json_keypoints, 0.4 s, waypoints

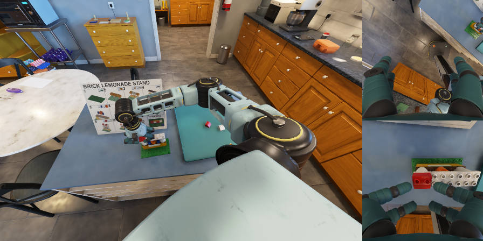R 451 -94 110, 0 -2 -100, -51 -86 1, 33, tips 19 -24 109, 19 24 109, -19 18 106, -19 -18 106. L 354 354 565, 0 0 -100, 0 -100 0, 112, tips 19 66 131, 19 -66 131, -19 -66 131, -19 66 131. Base. Head -41 52. Camera 110 -49 645, 46 -40 -79, -66 -75 0
{"right": {"points": [450.9, -91.9, 229.5, 464.1, -71.2, 109.2, 437.2, -116.3, 109.9], "thumb": [18.6, -24.4, 109.4], "index": [18.6, 24.4, 109.3], "middle": [-18.6, 18.3, 106.1], "ring": [-18.6, -18.0, 106.2]}, "left": {"points": [354.7, 354.5, 684.8, 354.5, 288.6, 564.9, 354.5, 420.3, 564.8], "thumb": [18.6, 66.1, 131.1], "index": [18.6, -66.1, 131.0], "middle": [-18.6, -66.1, 131.0], "ring": [-18.6, 66.1, 131.1]}, "base": [0.0, 0.0, 0.000], "head": [-0.722, 0.915]}

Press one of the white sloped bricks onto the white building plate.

{"right": {"points": [427.0, -141.9, 255.1, 440.6, -118.5, 135.0, 412.9, -165.8, 135.2], "thumb": [18.5, -25.8, 110.0], "index": [18.6, 25.0, 109.2], "middle": [-18.6, 25.3, 109.1], "ring": [-18.6, -24.6, 109.2]}, "left": {"points": [354.8, 355.2, 684.5, 354.6, 289.1, 564.6, 354.5, 420.8, 564.4]}, "base": [0.3, 0.1, -0.001], "head": [-0.719, 0.915]}
